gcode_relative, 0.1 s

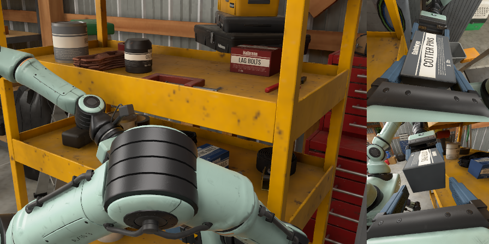R 199 -286 98, 19 97 -14, 98 -18 8, 94. L 214 -188 120, -12 -86 -49, -98 18 -8, 89. Camera -340 -656 504, 78 53 -33, 57 -82 1

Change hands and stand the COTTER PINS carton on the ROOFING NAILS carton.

T1 G91 G1 X1.9 Y8.6 Z0.6
T2 G91 G1 X0.0 Y0.0 Z0.0 A0.0 B0.0 C0.0 S79.2
